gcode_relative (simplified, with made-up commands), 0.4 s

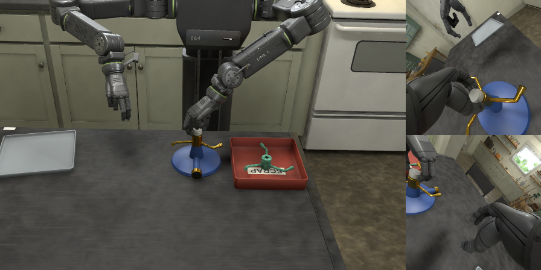R 485 -282 937, 0 0 -100, 95 31 0, 45, tips 12 10 105, 20 68 105, 5 69 106, -8 33 55, -18 32 50. L 484 -58 876, 0 1 -100, -40 92 1, 32, tips 13 -17 105, 20 -62 105, 5 -62 105, -8 -35 48, -18 -34 43. Base. Camera 1593 -93 1608, -83 4 -56, 2 100 4

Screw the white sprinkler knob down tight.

T1 G91 G1 X0.1 Y0.6 Z0.1 A0.0 B0.0 C0.0 S45.8
T2 G91 G1 X0.2 Y-0.6 Z0.1 A-0.2 B-0.3 C40.0 S31.2
T2 M100 (thumb) -1.2 -1.3 0.0
T2 M100 (middle) 0.0 1.1 0.0
T2 M100 (ring) 0.0 1.1 3.6
T2 M100 (little) 0.1 -0.6 4.9
